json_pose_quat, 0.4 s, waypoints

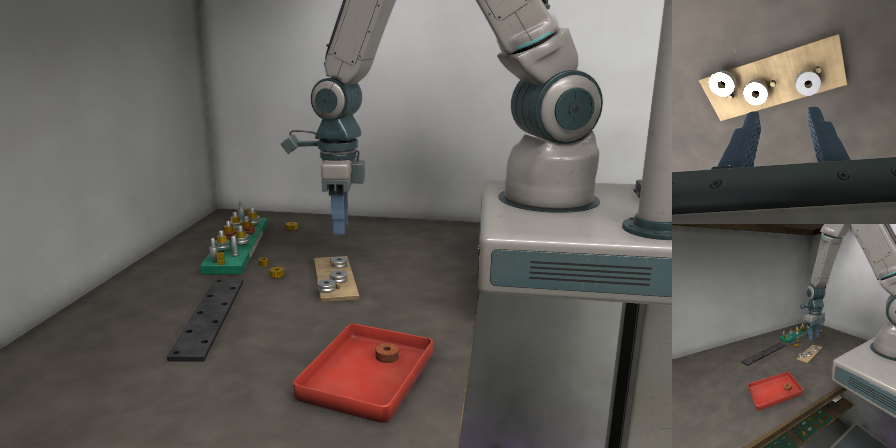R 417 42 905, 0 0 -100, 11 -99 0, 44. Base. Camera 169 1090 1252, 23 -92 -31, -97 -23 -3
{"arm": {"position": [0.417, 0.042, 0.905], "rotation": [0.001, -0.999, -0.053, 0.001], "gripper": 0.044}, "base": [0.000, 0.000, 0.000]}

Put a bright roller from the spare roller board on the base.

{"arm": {"position": [0.429, 0.011, 0.838], "rotation": [-0.002, -0.999, 0.045, 0.001]}}
